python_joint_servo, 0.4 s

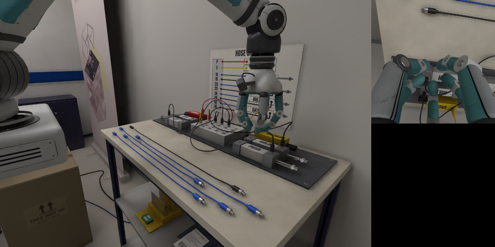R joints 27 33 87 -1 59 -71, 593 -272 157, 0 -2 -100, 71 70 -1, 27, tips 0 -22 147, 21 -7 146, 13 18 146, -13 17 146, -21 -7 146. Torso joints 720. Base. Camera 130 -552 324, 59 75 -30, 79 -62 -1
arm.servo_j([0.467, 0.581, 1.521, -0.017, 1.030, -1.237])
arm.gripper.move(0.027)
arm.move_thumb(0.000, -0.022, 0.147)
arm.move_index(0.021, -0.007, 0.146)
arm.move_middle(0.013, 0.018, 0.146)
arm.move_ring(-0.013, 0.017, 0.146)
arm.move_little(-0.021, -0.007, 0.146)
torso.move(0.720)
base.move(0.000, 0.000, 0.000)

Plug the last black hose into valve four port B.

arm.servo_j([0.458, 0.461, 1.835, -0.202, 0.812, -1.682])
arm.gripper.move(0.028)
arm.move_thumb(0.000, -0.022, 0.146)
arm.move_index(0.021, -0.006, 0.146)
arm.move_middle(0.013, 0.019, 0.146)
arm.move_ring(-0.013, 0.018, 0.146)
